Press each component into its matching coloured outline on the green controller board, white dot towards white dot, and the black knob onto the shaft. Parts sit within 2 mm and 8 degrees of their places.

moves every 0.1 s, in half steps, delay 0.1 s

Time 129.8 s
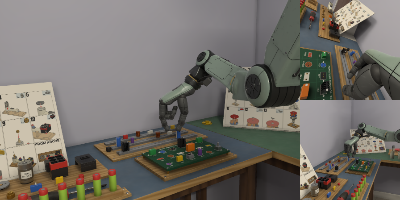C510 R521566486496600500401496515007t519537648i521574650m508552589r487549579e575520404

R466504562504556502500
R464506560504554502500
R464508560504554502500m500500499
R464510562504556502500
R464512564504554502500
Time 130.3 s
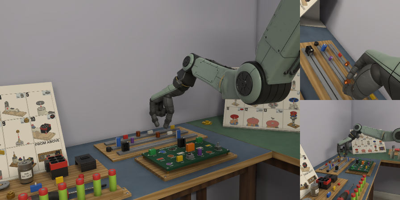C510 R512567503495600503422494562008t519537649i521575650m508553590r487549579e569518405

R466516562504552500500
R466516558504546500500
R469518550504536500500
R480522535504520500500
R491522517
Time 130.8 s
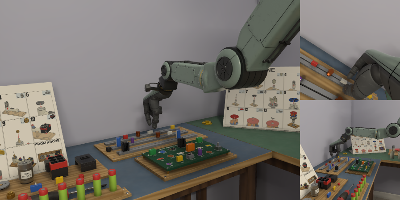C510 R503571520496600506456493590008t519537649i521575650m508553589r487549579e558509413

R498514506502502500500
hold
R500500500
hold
R500502500
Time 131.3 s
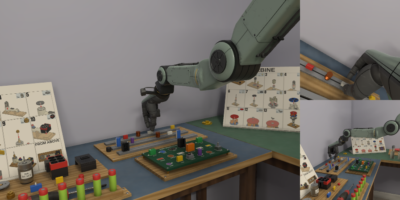C510 R501574522496600507459492591008t519537649i521575650m508553589r487549579e557506416

R500508500
R500516500t500503500
R500518500502498500500t500506500i500497501
R500514500t500506500
R502510498500500500500t500506500i500495500
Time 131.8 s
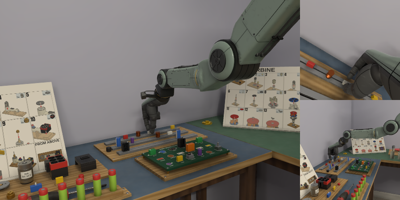C510 R501578522496600508459491591003t519541649i521574651m508552589r487549579e556505416

Rt500505500i501493500
R500500500t500505500i501494500
R500498500t500503499i500497499
R500492500t501509497i501493497m500500498r500500498
R500484498t501513495i502488495m500500496r500500496
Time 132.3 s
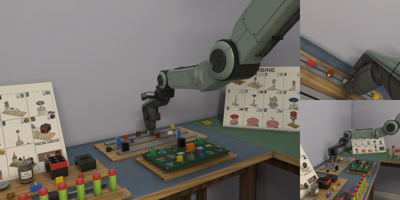C510 R501578522496600508459491591000t520544650i521570651m508552589r487549579e556505416

R507470490t501514495
R517462479t501514495i502487495m500500496r500500497
R530466462m500500496r500500497
R539474450m500500496r500500497
R543480445m500500496r500500497
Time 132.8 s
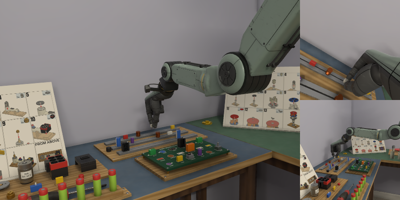C510 R505570517496600508459491591000t519546649i522569650m508553583r487549574e560513409

R550484437m500500496r500501497
R556490427
R563494420m500500497r500501497
R567498418
R567504416m500501498r500501498
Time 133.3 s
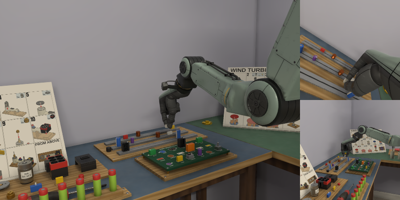C510 R521566497495600509459490591000t519546649i522569650m508553577r487550569e571527390

R565508416
R565512418
R563514420
R556518429
R546522443
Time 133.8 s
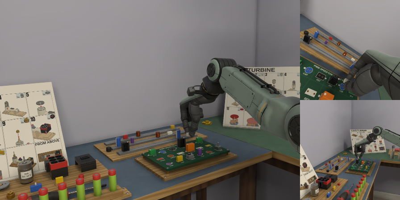C510 R539568474495600508459490591000t519546649i522569650m508554576r487551568e582535367

R528526466
R513524485
R504514494
hold
hold
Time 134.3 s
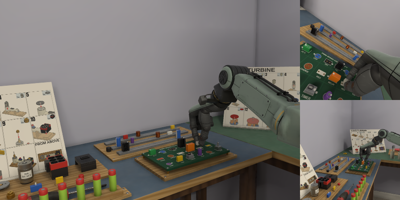C510 R544573467496600508459491591000t519546649i522569650m508554576r487551568e586537356

R500500500
hold
R500502500502502500500
R502502498
R502504496
R500506498
R500508500
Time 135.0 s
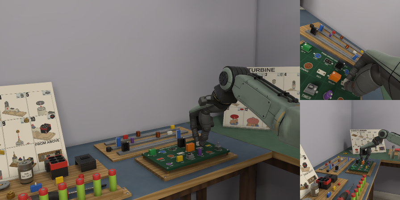C510 R544574467496600509460490591000t519546649i522569650m508554576r487551568e586537355

R500508500
R500506500
R500506500
R500504500502500500500
hold
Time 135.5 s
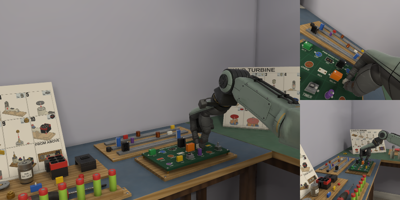C510 R544576467496600509460490591000t519546649i522569650m508554576r487551568e586537355

hold
Rt502510497i502490497r500501500
Rt501503499i501497499r500501500
Rt500499500i500501500r500499500
Rr500499500
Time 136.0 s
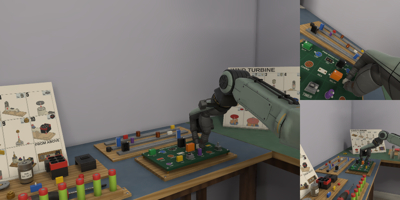C510 R544576467496599509460490591000t520545649i522570650m508554576r487552568e586537355

Rt500499500
Rt500499500i500500499
Rt500496500i499503500
Rt500494500i499504500
Rt500494500
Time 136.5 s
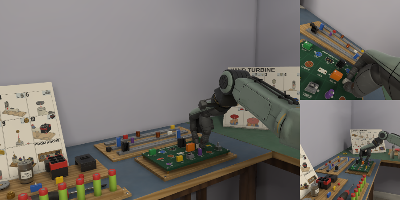C510 R544576467496599509460490591001t520543648i521573650m508554576r487551568e586537355

Rt500494501i500501500
Ri500499500
R500500500
R500498500500502500500
R502488498498512502500
R502476498496518504500t500500501i500498500m500499514r500498512
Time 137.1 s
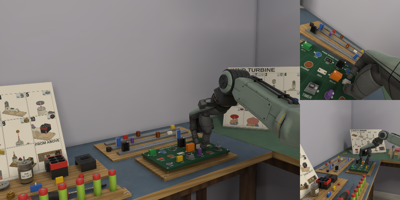C510 R544575467496600509461490592007t519538649i521574650m508554576r487551568e586537355

R504480496498514502500t500506500i501495500
R506492492t500507500
R507500490t500507499i501495500
R506500494t500506499i500495500
R504502496t500505500i500495500
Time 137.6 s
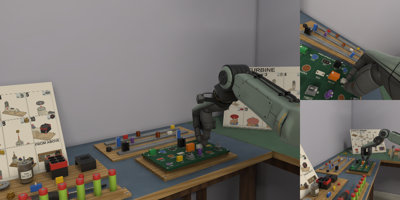C510 R546572465495600508469491595000t520545649i522568650m508553590r487549580e587537353

Rt500504500i501495500
R500502500t500502500
R500504500t500504498i501494498m500500499r500500499
R500508500t500509497i501489497m500499496r500500497
R500514500t500505499i500495499r500500496
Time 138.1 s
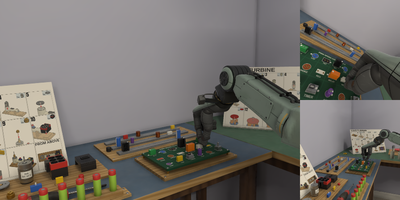C510 R546573465495600508469491595000t519548649i523563650m508553589r487549579e587537353

R502520498m500500496r500500496
R502526496m500500496r500500497
R502532496t500504499i500501500m500500499r500500499
R502536496t500503499i500502501m500500502r500500502
R502536496m500500504r500500504
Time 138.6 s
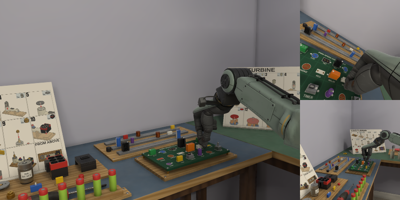C510 R546574465494599510469488594000t519545650i523560649m508552584r487549574e587537352

Ri500504501m500500504r500500504
Rt500507498i501500500m500500502r500500502
Ri500499500m500500498r500500498
Rm500500497r500500497
R500528494m500500496r500500497
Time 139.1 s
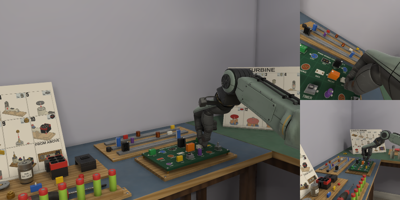C510 R546573466493599511469488594000t519546649i523560650m508552587r487549577e587537352

R500516496t500503499i500504501m500500499r500500499
R500502498m500500502r500500501
R498490500r500500502
R493482512t500498499i499507501m500500502r500500502
R489480523500498500500t500490499i497518502m500500502r500500503
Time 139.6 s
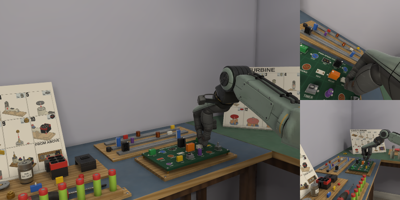C510 R546572465495600508469491595000t518546649i523562650m508552587r487549577e587537353

R481482543498496500500t501485499i498520500m500500503
R474486563498494498500i498519500
R465488580498492498500t500494500i499508498
R461490590498490498500i499502499
R460490592500490498500
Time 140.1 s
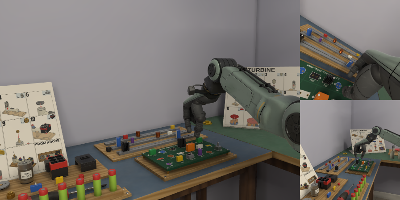C510 R539568482496600506464493593017t519531648i521582651m508552590r487549579e582535369

R461494588500490498500
R465498578500492500500
R472502564500494500500t501501500
R484510539
R493514520
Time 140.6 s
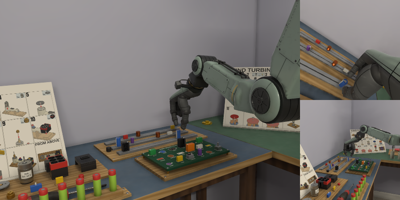C510 R530568503497600504457495590016t519532648i520581650m508552590r487549579e574526393

R498510506
hold
hold
hold
R500514500502500500500
R500526500502498500500i500498500
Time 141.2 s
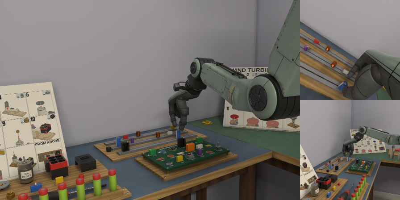C510 R529569504497600505457494590015t520532648i520581650m508552590r487549579e574525395

R500526498t500503500i501495500
R502518498
R500510500t500503500i501495500
R500502500t500503500i500496500
Ri500496500
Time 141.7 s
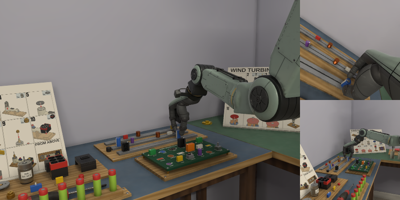C510 R529575504497600506456493590010t520535648i521576650m508552590r487549579e574526394

Rt500503500i500495500
R500492500t499503500i500495500
R500484498t500499500i500499499
R503476488t500504499i501495498m500500498r500500499
R508470472500502500500t501510497i502490496m500499496r500500496
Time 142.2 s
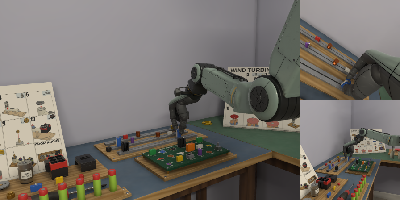C510 R529573504497600506456493590006t519537649i521571651m508552590r487549579e574526394

R515472451500504500500t502513496i502489496
R522478435500506500500t502512497m500500496r500500496
R525488423500508500500i502489497m500500496r500500497
R525496421498508500500m500500496r500500497
R522504431498506500500m500500496r500501497
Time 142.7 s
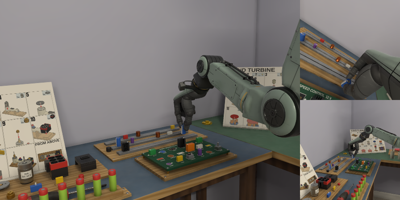C510 R534566490497600507460492591003t519538648i522570650m508552584r487549574e578531381

R517510447498504500500
R510516469m500500496r500501497
R503516486
R500510496m500501497r500501497
hold
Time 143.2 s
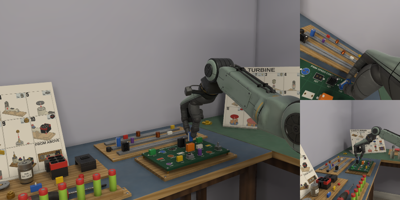C510 R538569477497600506463493593003t519538648i523570650m508552578r487550570e581535369

hold
Rt503511497i501489496m500501499r499501499
R500500502500502500500
R500500504498508498500
R500502506496514496500
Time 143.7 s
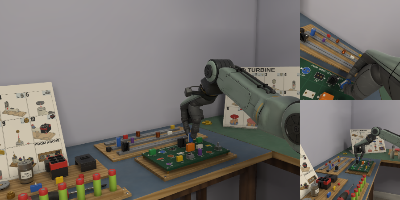C510 R538569477497600506464493593004t520538648i522569650m508554576r486552567e581535369

R500504504
R500504502
R500506500
R500506498
R500506498500502500500
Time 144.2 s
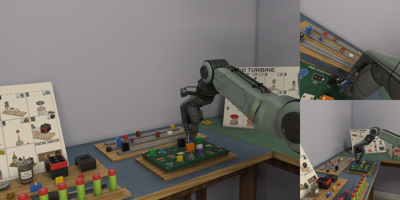C510 R538571478499600504469496595004t520538648i522570650m508554576r486552567e580535370

R500506500
hold
hold
R500502500
R500498500
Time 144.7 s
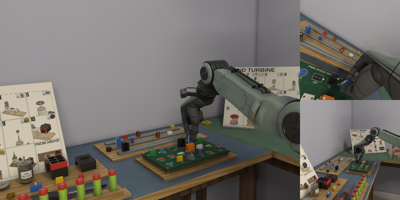C510 R538571478499600505470495595004t520538648i522569650m508554576r486552567e581535370

R500494500
R500492500
hold
hold
hold
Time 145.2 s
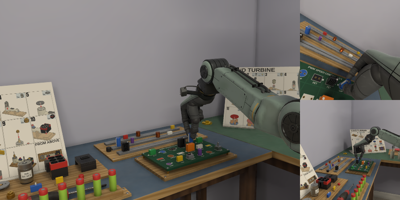C510 R538570478499600504470495595004t520538648i522569650m508554576r486552567e580535370

R498502500498492500500
R498504500496488500500
R502506502496492500500
R502506500
R500506500
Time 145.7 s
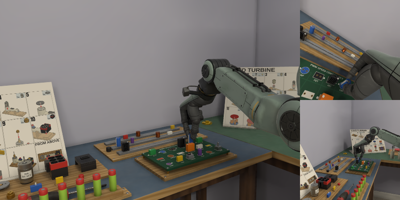C510 R538571478499600502465498593004t520538648i522569650m508554576r486552567e580534371

R498506500
R500504500
R500502500
hold
hold
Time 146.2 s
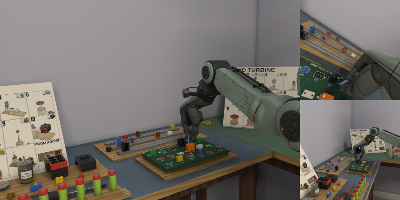C510 R538572478499600502465498593004t520538648i522569650m508554576r486552567e580534371

Rt503523492i503480492m500500501r500500502
R500504500t505536484i506467483m500500502
R500508500t506542480i508461479m500500501r500500501
R500514500
R500522500m500500499r500500499
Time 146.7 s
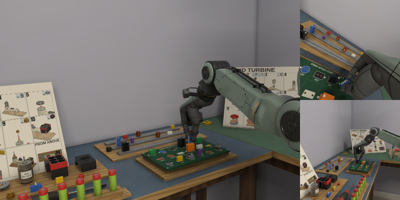C510 R538572478499600502465497593002t520540648i522569650m508554577r486552569e580534371

R500530500
R500534500t505540481i508460477
R500538500
hold
hold
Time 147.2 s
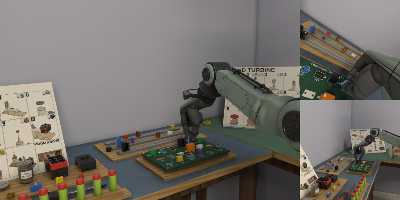C510 R538573478498600503465496593003t519539648i522568649m508554576r486552568e581534371

R500526500
R500514500
R500506500
R500500500
R500500500
hold
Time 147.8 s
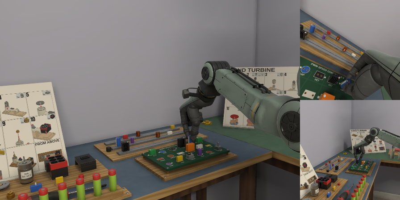C510 R538572478499600502465498594003t519539648i522568649m508554576r486552568e580534371

hold
Rt502522492i503479491
Rt500499500i500499500
Ri501500500
Ri501500500
Rt500500499i500500499
R500500500i500501500
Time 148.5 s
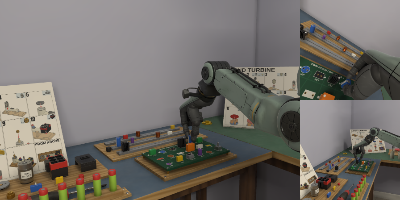C510 R538572478499600502465498594007t519536648i522570650m508554576r486552568e580534371

Rt500496500i499505500m500500501r500500501
Ri499507500m500499506r500498505
Rt500498501m500499505r501497508
Rt500501501m500499509r501498508
Rr500499506
Rm499500506
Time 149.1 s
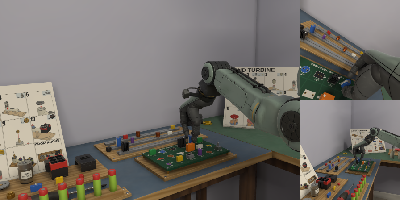C510 R538572478499600502465498593013t519533648i521578649m508552583r487549576e580534371

R500496500r500500502
R500488500i499500501
R498474502
R496456506m500500501
R481444521502498500500t500498500i500501500
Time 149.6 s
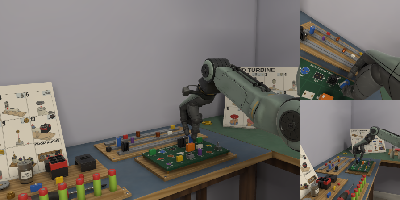C510 R538569478499600502465498594012t519534649i520579650m508552589r487549579e580534372

R459446542502496500500
R442466561500494500500
R433494574502494502500
R429520576504492502500
R431536574504492502500
